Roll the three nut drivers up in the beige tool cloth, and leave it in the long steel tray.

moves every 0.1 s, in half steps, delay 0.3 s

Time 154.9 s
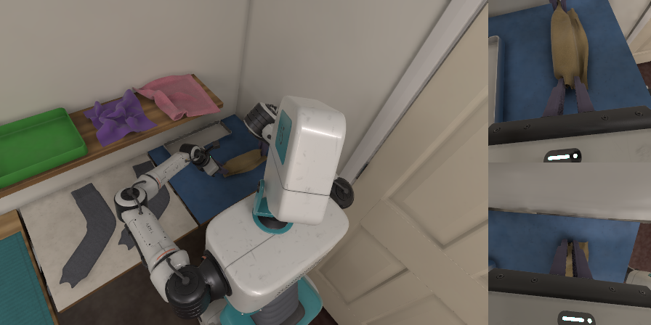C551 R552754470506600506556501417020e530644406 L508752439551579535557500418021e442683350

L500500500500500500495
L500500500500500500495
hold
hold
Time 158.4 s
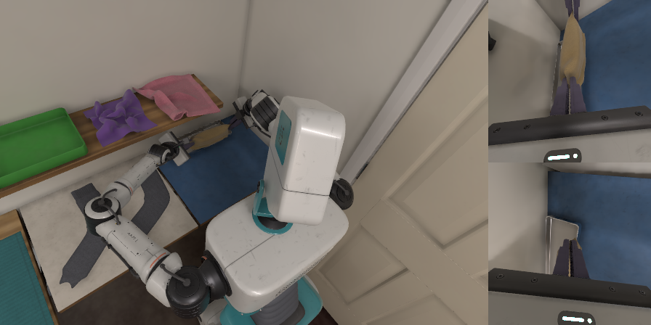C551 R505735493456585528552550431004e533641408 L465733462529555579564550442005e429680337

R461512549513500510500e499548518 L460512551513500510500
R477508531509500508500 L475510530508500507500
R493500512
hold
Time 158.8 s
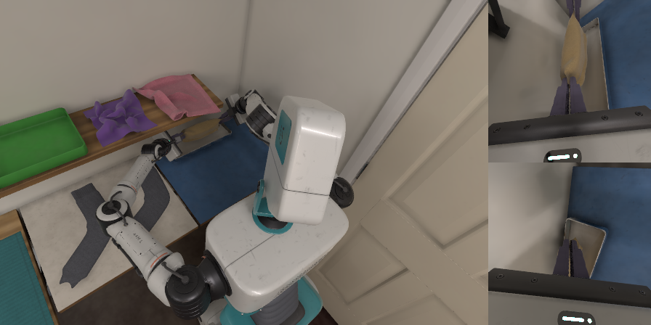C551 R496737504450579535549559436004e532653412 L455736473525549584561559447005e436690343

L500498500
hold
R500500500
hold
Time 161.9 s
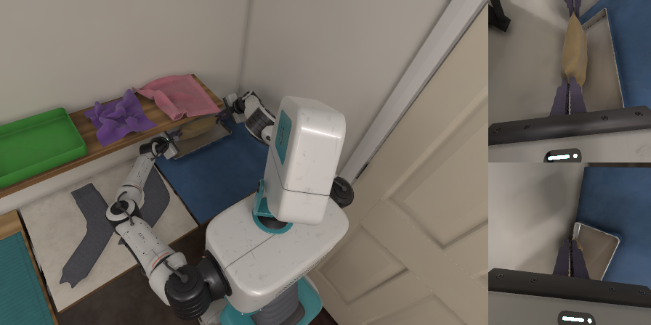C551 R495739506448577537547562437004e532655413 L454737474524548584560561448005e438691344

R517520480491500492500 L515520479491500492500
R519518476489500491500 L518518478489500491500
R517520480489500491500 L514520480491500492500
R511524486491500492500 L512522484492500493500
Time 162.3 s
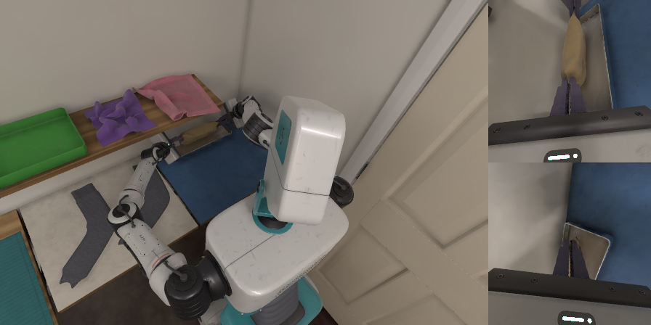C551 R497745502451581533550557434004e531658412 L457744471526551582563556446005e437694342

R507516492 L508518491493500496500
R504506498498500499500
hold
hold
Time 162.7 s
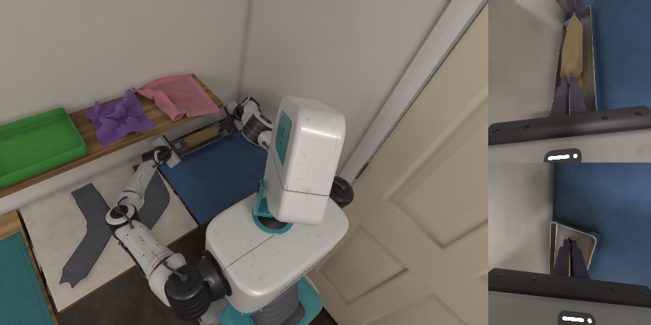C551 R500750499456585528552550431004e530660412 L459748468528554579565549443005e437694342

R500500500500500500516 L498500499500500500515
R502502501 L498502499
L497502498
R503500502
R503498502 L498498496
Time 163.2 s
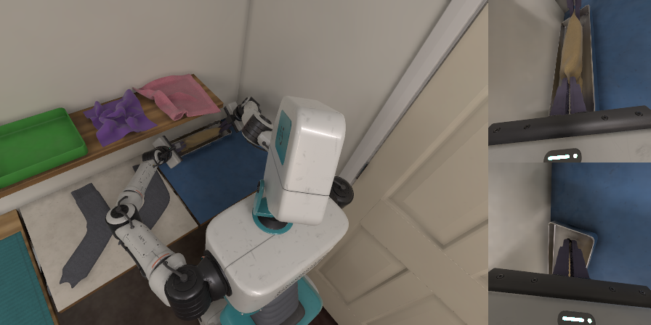C551 R500750499456585528552550431004e530660413 L459748468528555579565549442005e437694342

R503498502
hold
hold
hold
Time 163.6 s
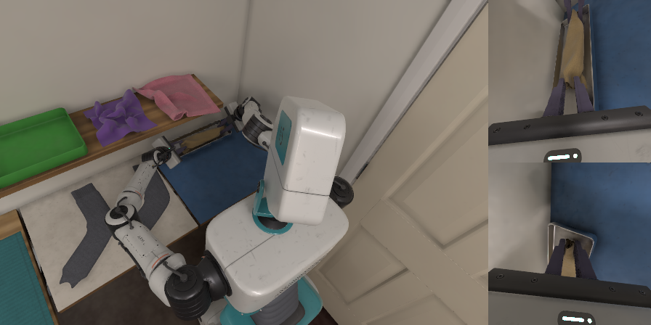C551 R500750499456585528552550431020e531660413 L459748467528555579565549442020e436694341

R514470492500500500505 L489476475502500501506
R528442484500500500512 L481450449502500501513
R535428477499500497500 L482440436
R540440475495500492526e497450477 L495448434498502499527
R553456478490502485500 L515464432
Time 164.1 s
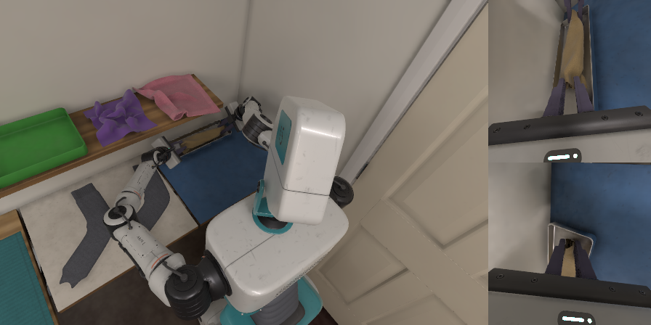C551 R504744498455585528552550431020e530655411 L456743462528554579565550443020e430690336

R563468477488504477513 L533476429500500500513
R567476475486502473500 L546482427
R564480475486502473500 L545484433
R539488486490502482500 L527492458
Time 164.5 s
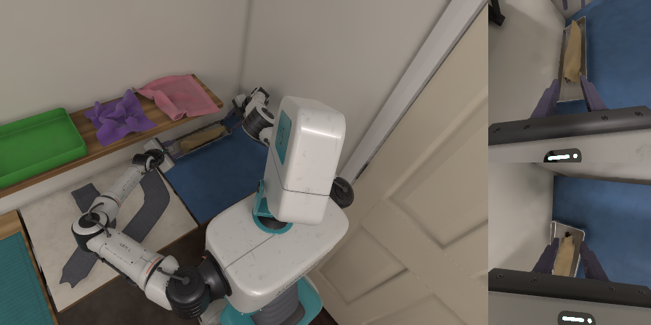C551 R513734493463589525555543428056e529647406 L457735449528554579565550443056e420678324

R512496496
hold
R500502500
L500500500
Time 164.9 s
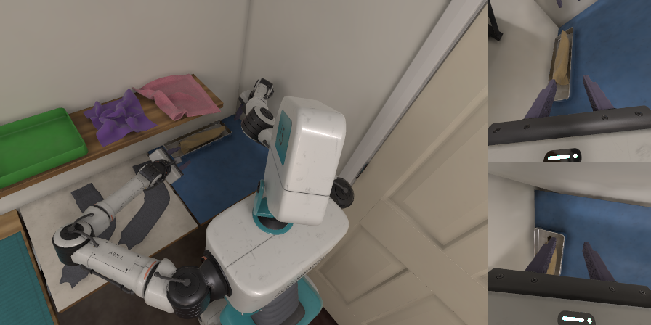C551 R523730489477596517559528425060e528647405 L464732438528554579565550443060e417678317

hold
hold
hold
hold
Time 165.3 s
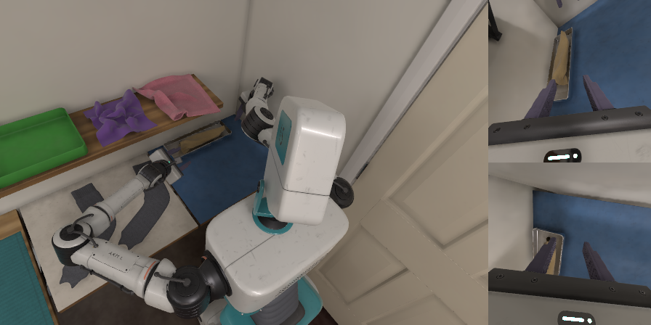C551 R523730489477596517560527424060e528647406 L464732438528554579565550443060e417678317

hold
hold
hold
hold
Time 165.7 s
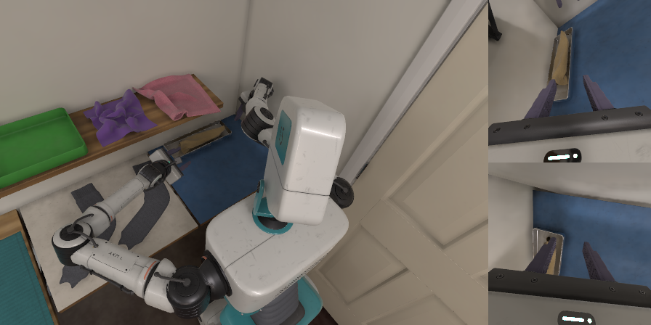C551 R523730489477596517560527424060e528647405 L464732438528554579565550443060e417678317

hold
hold
hold
hold
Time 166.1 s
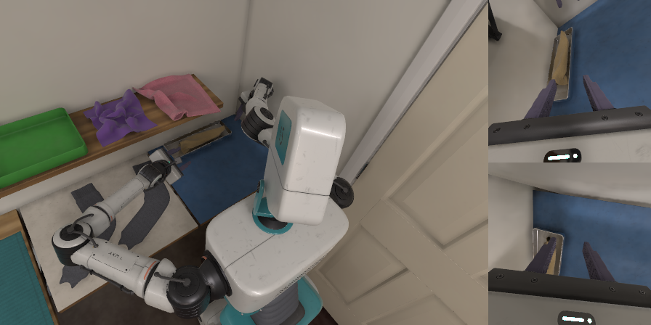C551 R523730489477596517560527424060e528647405 L464732438528554579565550443060e417678317

done
